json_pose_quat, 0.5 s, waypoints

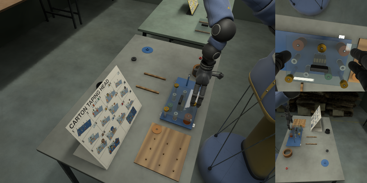R 501 48 167, 0 0 -100, 26 96 0, 124, tips 0 -75 177, 15 71 178, -15 72 179. Base. Camera 760 756 903, 5 -69 -73, -100 -8 0
{"arm": {"position": [0.501, 0.048, 0.167], "rotation": [0.002, -0.134, -0.991, 0.000], "gripper": 0.124, "thumb": [0.000, -0.075, 0.177], "index": [0.015, 0.071, 0.178], "middle": [-0.015, 0.072, 0.179]}, "base": [0.000, 0.000, 0.000]}

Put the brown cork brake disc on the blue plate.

{"arm": {"position": [0.501, 0.048, 0.161], "rotation": [0.002, -0.130, -0.991, 0.000], "gripper": 0.092, "thumb": [0.000, -0.061, 0.177], "index": [0.015, 0.050, 0.178], "middle": [-0.015, 0.051, 0.179]}}
